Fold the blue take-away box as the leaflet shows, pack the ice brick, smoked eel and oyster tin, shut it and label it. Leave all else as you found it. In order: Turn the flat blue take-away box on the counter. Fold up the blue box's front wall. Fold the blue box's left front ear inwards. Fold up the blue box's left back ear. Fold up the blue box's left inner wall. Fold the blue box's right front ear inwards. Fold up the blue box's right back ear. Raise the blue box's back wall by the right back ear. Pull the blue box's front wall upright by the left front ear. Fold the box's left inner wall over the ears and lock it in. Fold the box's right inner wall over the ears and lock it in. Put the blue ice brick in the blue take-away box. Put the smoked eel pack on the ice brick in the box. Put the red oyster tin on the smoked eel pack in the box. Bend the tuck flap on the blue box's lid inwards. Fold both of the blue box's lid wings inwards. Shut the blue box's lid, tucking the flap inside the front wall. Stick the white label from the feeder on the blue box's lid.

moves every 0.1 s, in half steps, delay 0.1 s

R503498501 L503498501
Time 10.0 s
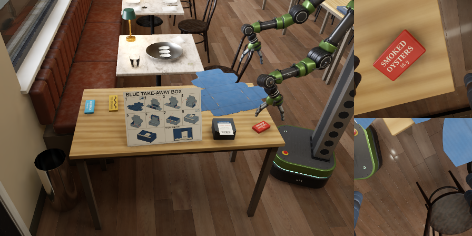C540 R642760722500600500404500528126t500425646i512574647m488574647e707677733 L642769578500600500596500472126t500575645i512426647m488426647e704694615

R503498501
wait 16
R504502500501502502500t500501500i500499500m500499500 L497496503501502502500
R507520497501510508500t500509500i500491500m500491500 L466486513508518508500
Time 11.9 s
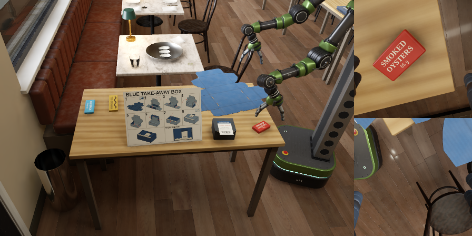C540 R642760722500600500404500528126t500425646i512574647m488574647e707677733 L642769578500600500596500472126t500575645i512426647m488426647e703694615

R510540493501520517500t500512500i500488500m500488500 L430474524515536513500
R512554493501530523500t500511500i500489500m500489500 L404462535521550517500
R514556492502534525500t500510499i500490499m500490499 L397456543521556517500
R516550491500536526500t500511500i500489500m500489500 L396450548521558517500
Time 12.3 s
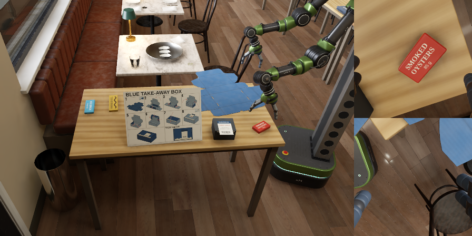C540 R643767721491600502408491539106t500438646i512561647m488561647e713682733 L631766582494599509588509454126t500575645i512426647m488426647e699692615

R518544490500536524500t500511500i500489500m500489500 L399448549519560518500
R520540491497536523500t500504500i500497500m500497500 L402446550518560516500
R523534492496536521500t500513500i500490500m500490500 L407444552516562517500
R525530493496538521500t500501500i500499500m500499500 L410440555514562516500
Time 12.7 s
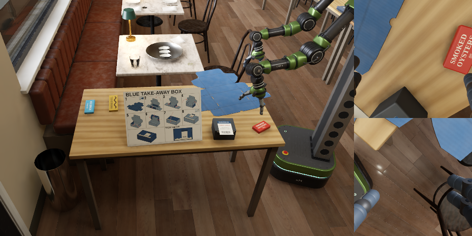C540 R645775719479598505420480557086t500448646i512551647m488551647e724690733 L614758590491597523567523429126t500575645i512426647m488426647e690687615

R526526495495538519500t500512500i500490500m500490500 L415438555512562517500
R529522496493538518500t500497500i500501500m500501500 L417436556509562516500
R531518495491538519500 L420434557509562516500
R533514496490538517500 L424434555506562515500
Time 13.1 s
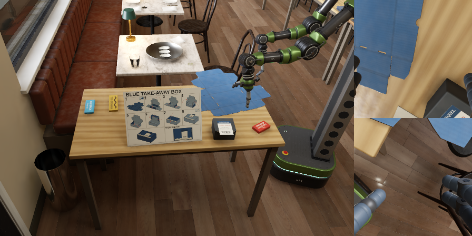C540 R648779718470595508437474573074t500454646i512545647m488545647e736696734 L599748599493594532535533412126t500575645i512426647m488426647e682681616

R535510496489538516500 L426432556505562515500
R536506497489538516500 L428430555502562514500
R538502497487538515500 L431428556500562515500
R539500498487538515500 L433426556498562516500
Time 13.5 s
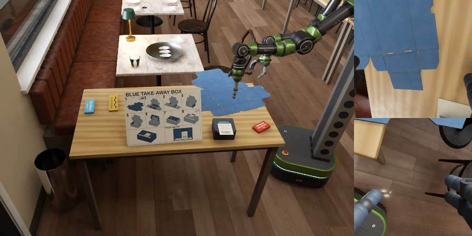C540 R654781717463592510457473586080t500451646i512548647m488548647e748701735 L586737609498593537499537407126t500575645i512426647m488426647e674674619

R539496498486538513500 L435426557498562516500
R541492499484538514500 L437424556496562515500
R541488499483536512500 L437422556494562516500
R544486500483536512500 L438420558490562517500
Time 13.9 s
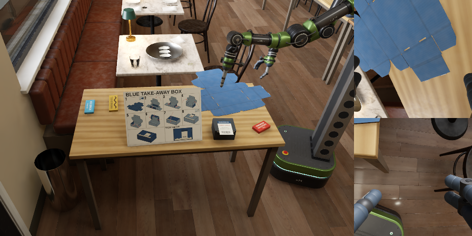C540 R660780717459590512479478595080t500451646i512548647m488548647e761703736 L575725618504594535463534413126t500575645i512426647m488426647e667666622

R544482500481536511500 L440420557488562518500
R544480500480536509500 L440418557488560518500
R545476502478536510500 L440416557486560519500
R545474502478536510500 L440412557485558520500
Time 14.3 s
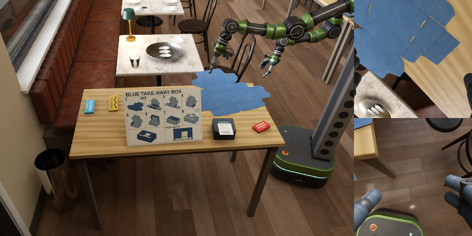C540 R667777717456589511501489599080t500451646i512548647m488548647e773704737 L565712627506596528432524430126t500575645i512426647m488426647e661657627

R543472503480534509500 L444414557483556521500
R531478502485524506500 L461436541487540515500
R518488501
hold
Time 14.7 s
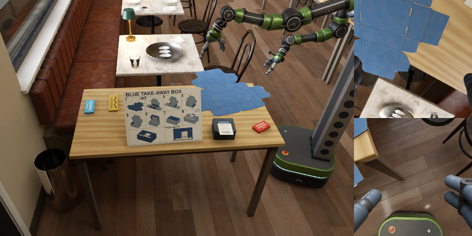C540 R673773717454588509519499598080t500451646i512548647m488548647e785703739 L556700635503598518413511452126t500575645i512426647m488426647e657649632

hold
hold
hold
hold
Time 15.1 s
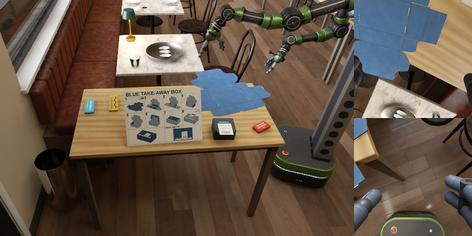C540 R673773717454588509519500598080t500451646i512548647m488548647e786703739 L555699635503598517412511453126t500575645i512426647m488426647e656648633

L505496502
R505498502 L508494503
L510494502
hold
hold
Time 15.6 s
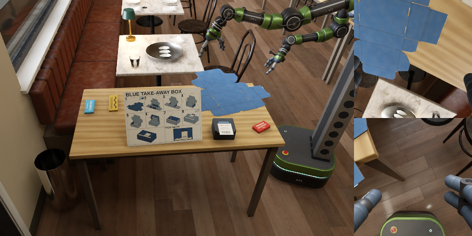C540 R673773717454588509519500598080t500451646i512548647m488548647e786703739 L556699636502598518412511453126t500575645i512426647m488426647e656648633

hold
hold
B502500504
B509501514
